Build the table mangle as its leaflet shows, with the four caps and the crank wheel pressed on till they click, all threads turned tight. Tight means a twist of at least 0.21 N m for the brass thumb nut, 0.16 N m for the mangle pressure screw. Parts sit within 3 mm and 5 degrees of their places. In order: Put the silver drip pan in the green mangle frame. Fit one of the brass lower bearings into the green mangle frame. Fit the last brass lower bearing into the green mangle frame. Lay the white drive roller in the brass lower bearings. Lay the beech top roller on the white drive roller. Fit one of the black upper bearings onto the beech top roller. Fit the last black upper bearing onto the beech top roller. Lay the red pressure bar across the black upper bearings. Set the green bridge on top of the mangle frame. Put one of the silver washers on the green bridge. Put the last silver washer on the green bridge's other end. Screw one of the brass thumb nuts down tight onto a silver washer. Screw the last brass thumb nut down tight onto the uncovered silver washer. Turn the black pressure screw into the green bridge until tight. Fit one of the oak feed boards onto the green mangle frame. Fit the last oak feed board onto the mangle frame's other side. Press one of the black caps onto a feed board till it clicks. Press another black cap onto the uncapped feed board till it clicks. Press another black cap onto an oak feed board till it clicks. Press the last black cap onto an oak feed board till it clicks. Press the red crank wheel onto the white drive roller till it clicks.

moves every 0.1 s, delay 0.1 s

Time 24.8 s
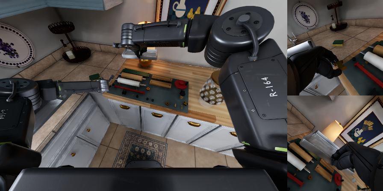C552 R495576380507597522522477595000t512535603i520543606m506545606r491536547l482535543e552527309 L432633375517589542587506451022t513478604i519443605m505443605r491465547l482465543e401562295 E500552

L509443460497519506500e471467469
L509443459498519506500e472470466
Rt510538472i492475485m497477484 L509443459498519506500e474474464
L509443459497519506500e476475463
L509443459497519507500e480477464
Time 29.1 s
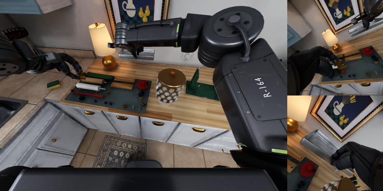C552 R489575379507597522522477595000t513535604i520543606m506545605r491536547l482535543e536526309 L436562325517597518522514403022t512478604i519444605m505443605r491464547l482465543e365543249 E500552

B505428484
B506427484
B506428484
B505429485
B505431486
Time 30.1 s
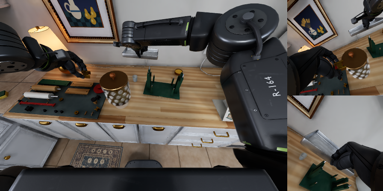C552 R495574380507597522522477595000t513535604i520543606m506545605r491536547l482535543e547525309 L442561326516597518522514403022t512478604i519444605m505443605r491464547l482465543e372538254 E500552

B504451490
B503455490
B503460491
B503466492
B503471494
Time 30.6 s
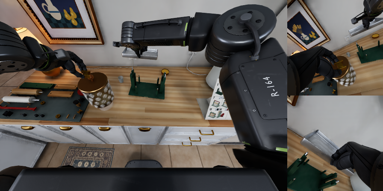C552 R495575380508597521522477595000t513535604i520543606m506545605r491536547l482535543e550525309 L442562326516597517522514403022t512478604i519444605m505444605r491464547l482465543e375538254 E500552

B502477495
B501484497
B500490498
hold
hold
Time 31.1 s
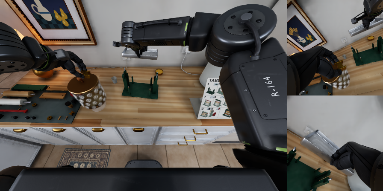C552 R495574380507597522522477595000t513535604i520543606m506545605r491536547l482535543e551525309 L442561326516597518522514403022t512478604i519444605m505444605r491464547l482465543e376538255 E500552

hold
hold
hold
hold
hold
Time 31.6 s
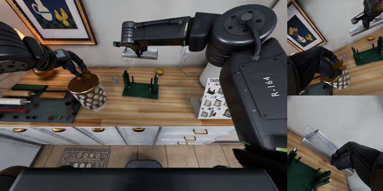C552 R496574380508597522522477595000t513535604i520543606m506545605r491536547l482535543e553525309 L442562326517597518522514403022t512478604i519444605m505444605r491464547l482465543e377538255 E500552

hold
Rt510538473i491474484m497476483
hold
hold
hold
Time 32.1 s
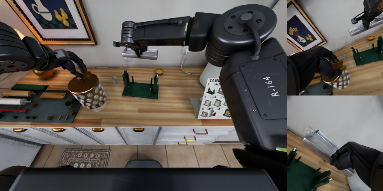C552 R495574380508597522522477595000t513535604i521543606m506545605r491536547l482535543e553525309 L442562326517597518522514403022t512478604i519444605m505444605r491464547l482465543e377538255 E500552

hold
R501510498
R500522498
R499537498500501500500
R498546498
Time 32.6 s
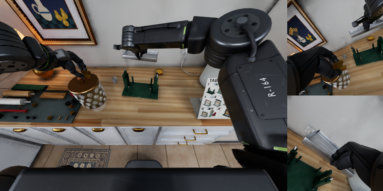C552 R495579380508597522522477595000t514535604i521543606m505544605r491536547l482535543e552527310 L442561326517597518522514403022t512478604i519444605m505444605r491464547l482465543e377538255 E500552

R498552498500501499500e489527507
R498555498e487528506
R498553497501501499500e487529505
R499549497e488530505
R499539497e492529504
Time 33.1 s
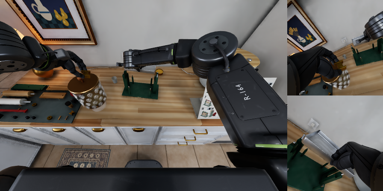C552 R494601380509597521524477595000t514535604i521543606m505544605r491536547l482535543e548537313 L442561326517597518522514403022t512478604i519444605m505444605r491464547l482465543e377538255 E500552

R500529498e496526503
R500517498e499520502
hold
hold
R502499498500501500500
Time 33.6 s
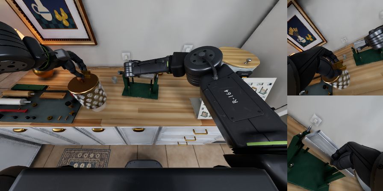C552 R493611380509597521524477594000t514535604i521543606m505544605r491536547l482535543e547547314 L442562326517597518522514403022t512478604i519444605m505444605r491464547l482465543e377538255 E500552

hold
Rm498478484
hold
hold
hold
R501498499
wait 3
R502506501500497500500
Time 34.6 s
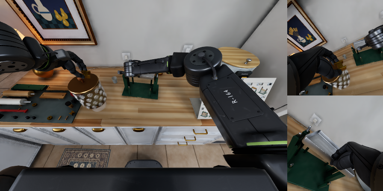C552 R493611380510597521525477594000t514535604i521543606m505544605r491536547l482535543e547547314 L442562326517597518522514403022t512478604i519444605m505444605r491464547l482465543e377538255 E500552

R503514503500495500500
R503519503500495499500
R503520502501496499500
R502519500
R501518499
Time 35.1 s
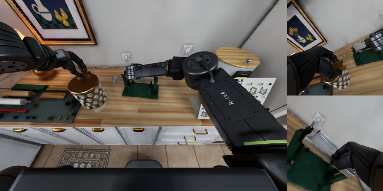C552 R494618382509597521519477595000t514535604i521543606m505544605r491536547l482535543e547551314 L442562326517597518522514403022t512478604i519444605m505444605r491464547l482465543e377538255 E500552

R501520498e499521499
R501524498e499525498
R501530498e498533497
R501536499e497539494
R501540499e494544492
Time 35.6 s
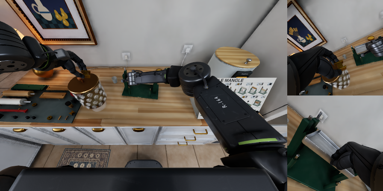C552 R494628382509597521519477596000t514535604i521543606m505544605r491536547l482535543e547559314 L442561326517597518522514403022t512478604i519444605m505444605r491464547l482465543e377538255 E500552

R502542498e494546489
R501542498t508538473i491473483e492544486
R501541497e489543485
R501538498e487538483
R502533498e486532484
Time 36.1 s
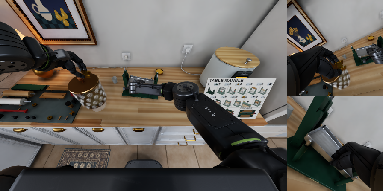C552 R494646382509597522519477596000t514534604i520543606m505544605r491536547l482535543e544578310 L442561326517597518522514403022t512478604i519444605m505444605r491464547l482465543e377538255 E500552

R502528498e486526485
R502524498i492475484m498481486e486521486
R501518498e487516489
R501513498e488512491
R502508498
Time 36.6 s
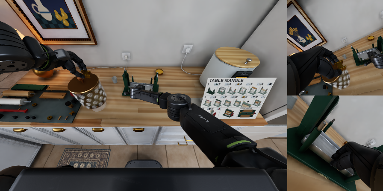C552 R494657382509597521519477596000t513534604i520542605m505543605r491536547l482535543e539588304 L442561326517597518522514403022t512478604i519444605m505444605r491464547l482465543e377538255 E500552

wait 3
Rt507532482i494480489m498484490
Rt502512496i498493497m499494497
Rt500499500i500501500m500501500
Rt500499500i500501500m500501500
R501500499t500498500i500501500m500501500
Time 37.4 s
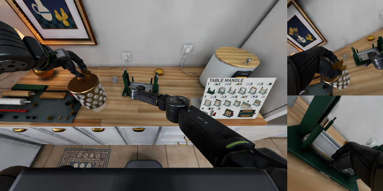C552 R494658382509597522519477595000t513533605i520543606m505545606r491536547l482535543e538590303 L442561326517597518522514403022t512478604i519444605m505444605r491464547l482465543e377538256 E500552

Rt500498499i500502499m500502499
Rt500495499i500507499m500505499r500499501l500500501
Rt500490500i500513500m500510500r500498503
Rt500492500i500510500r500499505l500498504
Rt500496500l501497504
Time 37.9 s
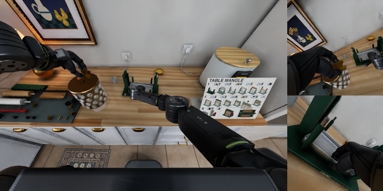C552 R494659382509597522519477595011t513527604i520550605m505550605r491535548l481535544e537590302 L442561326517597518522514403022t512478604i519444605m505444605r491464547l482465543e377538255 E500552

Rr500500502l501499504
Rr500500502l501500503
Rt500501501
Rr500500502
Rr500500502l500500501
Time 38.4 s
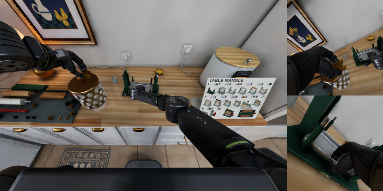C552 R494659382509597522519477595020t513523604i520556605m505556606r491534553l482533549e537590302 L442561326517597518522514403022t512478604i519444605m505444605r491464547l482465543e377538255 E500552

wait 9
R501498499
R501491498
R501483498
R502472498
R502465499
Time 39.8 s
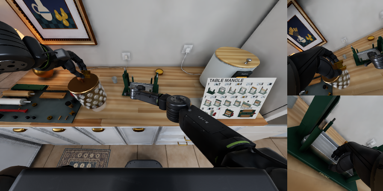C552 R494656382509597522519477595020t513523605i520556605m505556606r491534555l482533550e539590303 L442561326517597518522514403022t512478604i519444605m505444605r491464547l482465543e377538255 E500552

R502460499
R501458499 L502500500500499500500
R501457499499500500500e514480510 L504506508501495499500
R501457498e512479510 L507513518502491497500
R502458499e510479509 L512521529502485495500t503486496m500506498e513486530
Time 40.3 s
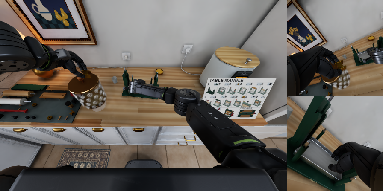C552 R494641382509597522519477595020t513523605i520556605m505556606r491534555l482533550e547583308 L442562327517597518523514404022t512478604i519444605m505444605r491464547l482465543e378537256 E500552

R501458499e509480508 L515527537503481494500e520479539
R501458499e507480507 L517531542503479494500e527474544
R501457499e506479507 L517532544504478494500e532478548
R502457499e506473508 L516532544504477493500e537481549
R505456499e509465508 L516531543505477493500e541486549
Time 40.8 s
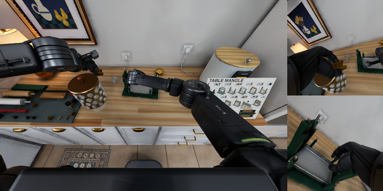C552 R494623382509597521519477596020t513523605i520556605m505556606r491534555l482533550e551575311 L448573343519595525548514413022t514478604i519444605m505444605r491464547l482465543e386529271 E500552

R518459498500498500500e521457508 L516531543505477493500t500486496e543494549
R533463499499496500500e535452505 L517532544505477494500e547498548
R550471499498495500500e548450501 L518532544504477494500e550502546
R560476499497494500500e554456494 L518532544504477493500e551509543
R566480498497494500500e558467488 L518531544504477493500e549516539
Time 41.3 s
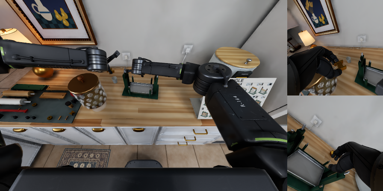C552 R502607382508597522515477596020t513523605i520556605m505556606r491534555l482533550e563557314 L454587362517592536575512435022t513478604i519444605m505444605r491464547l482465543e404526292 E500552

R566481498497494501500e558480484 L517531544505477493500
R564482498497494500500e556487480 L517531544505477493500
R560483499497494500500e550494479 L516531543505477493500
R550485499498495500500 L516531542504478494500
R538489499498496500500 L515529540504480494500
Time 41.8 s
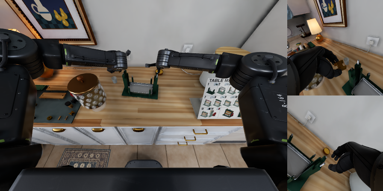C552 R528599382506598519506481598020t513523605i520556605m505556606r491534555l482533550e586547307 L460601382512588546593506464022t513478604i519444605m505443605r491464547l482465543e424535307 E500552

R523493498 L512524532503483495500
L509518524503487495500
L505511513502492497500
hold
hold
